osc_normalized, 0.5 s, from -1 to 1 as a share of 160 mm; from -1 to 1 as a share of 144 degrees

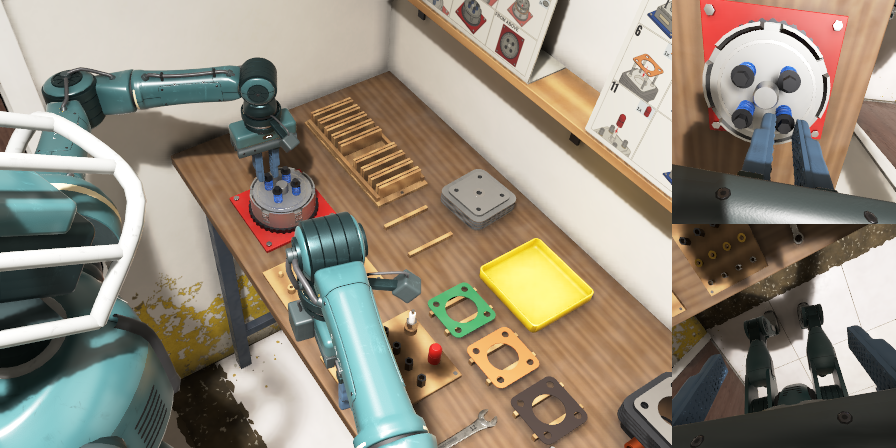R 349 -49 288, 0 0 -100, 0 -100 0, 110. L 393 474 99, -1 -1 -100, -99 -10 1, 17. Base. Camera 214 -482 1047, 21 63 -75, 95 -32 0

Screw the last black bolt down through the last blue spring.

[0.000, 0.000, 0.000, 0.000, 0.000, 0.000, -1.00, -0.001, 0.000, 0.001, 0.002, 0.000, 0.223, 1.00, 0.000, 0.000, 0.000]
